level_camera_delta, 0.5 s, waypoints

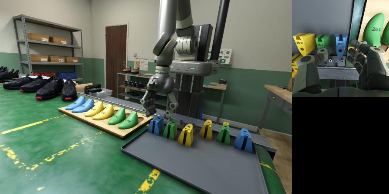R 72 220 574, 0 100 0, -85 0 53, 52, tips 0 -39 176, 30 36 178, 0 36 178, -30 35 178. Base. Camera 317, 2 26 97, 100 -7 0

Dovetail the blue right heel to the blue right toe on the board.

R500528500500500500486t500507500i500491500m500491500r500491500 B500500500
